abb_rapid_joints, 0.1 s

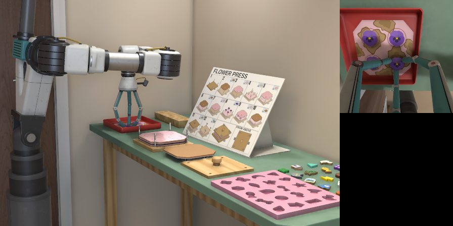R joints 92 15 -89 97 -95 91 21, 453 84 23, 0 0 -100, -49 -87 0, 33, tips 0 -22 199, 21 12 199, -20 11 200. Torso joints 257. Base. Camera -489 -1997 518, 47 86 -19, 88 -48 0
MoveAbsJ [92.1,15.2,-88.6,97.4,-94.6,90.8,21.3], vmax, fine, tool0;
g_MoveTo 32.8;
Set_thumb [0.0,-21.6,199.2];
Set_index [21.2,11.9,199.1];
Set_middle [-19.6,11.1,199.5];
Set_torso [257.4];
Set_base [0.0,0.0,0.0];

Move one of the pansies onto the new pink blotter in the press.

MoveAbsJ [94.3,17.6,-86.7,99.8,-92.1,92.8,21.2], vmax, fine, tool0;
g_MoveTo 29.3;
Set_thumb [0.0,-20.6,198.9];
Set_index [19.5,11.0,198.6];
Set_middle [-17.9,10.3,199.0];
Set_base [0.1,-0.2,0.0];
